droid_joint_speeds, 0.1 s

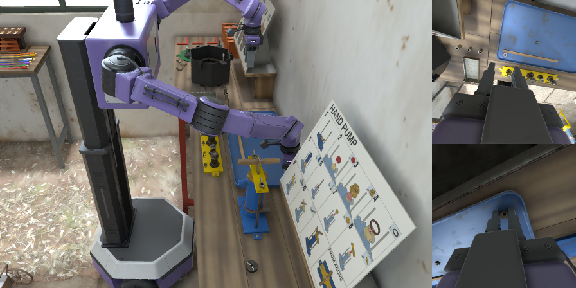R joints 81 29 70 63 -71 -70 64, 619 -216 19, 10 -1 -99, -13 -99 0, 19. L joints 115 48 70 106 -43 -101 91, 486 187 270, 0 0 -100, 9 -100 0, 36. Torso joints 808. Base. Camera 339 -1198 931, 1 79 -62, 100 0 2

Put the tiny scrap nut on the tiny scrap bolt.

[0.00, 0.00, 0.00, 0.00, 0.00, 0.00, 0.00, 1.00, 0.00, 0.00, 0.00, 0.00, 0.00, 0.00, 0.00, 0.61, 0.000, 0.000, 0.000, 0.00]
